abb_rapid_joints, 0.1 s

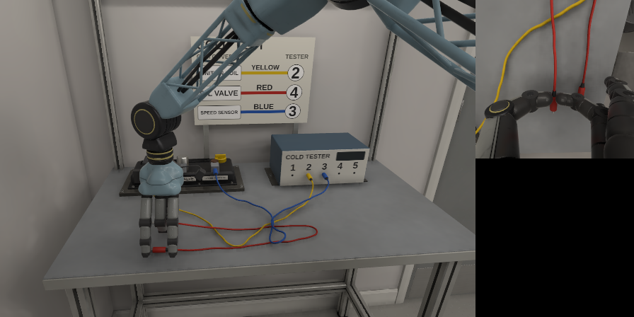R joints 4 56 27 83 -29 48 -117, 813 176 37, -1 1 -100, -87 50 1, 4, tips 0 -16 157, 30 99 175, 0 11 159, -30 95 176. Torso joints 567. Camera 162 384 498, 77 -50 -39, -54 -84 1
MoveAbsJ [4.0,56.0,27.0,83.2,-29.4,48.3,-117.4], vmax, fine, tool0;
g_MoveTo 4.0;
Set_thumb [0.0,-15.8,156.7];
Set_index [30.3,99.4,174.6];
Set_middle [0.0,11.5,159.2];
Set_ring [-30.3,94.8,176.0];
Set_torso [567.0];

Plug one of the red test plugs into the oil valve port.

MoveAbsJ [4.7,55.4,27.5,81.8,-27.2,50.4,-116.0], vmax, fine, tool0;
g_MoveTo 0.0;
Set_thumb [0.0,0.3,147.0];
Set_index [30.3,97.4,175.3];
Set_middle [0.0,-15.2,140.6];
Set_ring [-30.3,94.8,175.8];
